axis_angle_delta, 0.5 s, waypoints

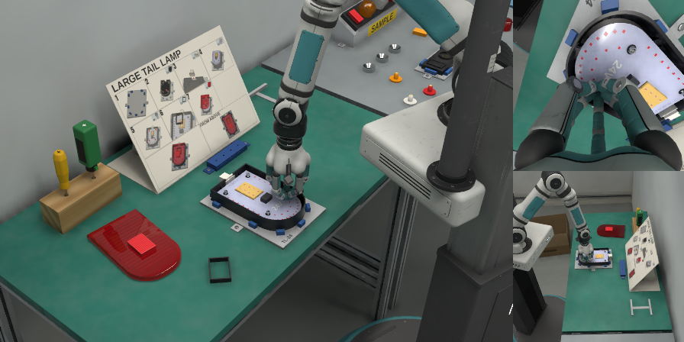R 346 260 46, 0 0 -100, 100 1 0, 5, tips 0 -11 145, 10 -4 145, 6 8 145, -6 9 145, -10 -3 146. Base. Camera -697 1049 1140, 65 -44 -62, -55 -84 2

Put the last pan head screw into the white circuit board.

position: 0.0 0.0 -0.1; gripper: 0.7; thumb: 0.0 -0.1 0.0; index: 0.1 0.0 0.0; middle: 0.0 0.1 0.0; ring: 0.0 0.1 0.0; little: -0.1 0.0 0.0
base: 0.0 0.0 0.0
